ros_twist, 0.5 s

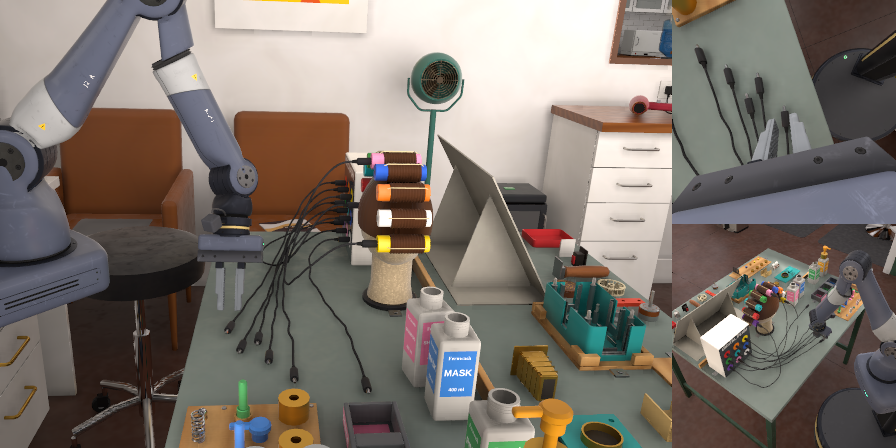R 253 -307 50, -31 -25 -92, -63 78 0, 19. Base. Camera -439 -1042 545, 76 56 -32, 60 -80 4

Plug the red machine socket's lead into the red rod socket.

twist: {linear: {x: -0.001, y: -0.004, z: -0.064}, angular: {x: 0.00, y: -0.01, z: -0.33}}
gripper: {position: 0.019}
cmd_vel: {linear: {x: 0.000, y: 0.000}, angular: {z: 0.000}}
